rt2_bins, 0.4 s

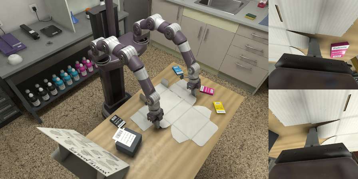R 633 -188 19, 28 -3 -96, -1 100 -3, 0. L 628 201 19, 28 3 -96, -2 100 3, 0. Base. Camera 977 -658 993, -51 43 -74, 65 76 -1

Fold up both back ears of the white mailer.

0 127 129 128 128 128 128 255 127 126 128 128 128 128 255 128 128 128
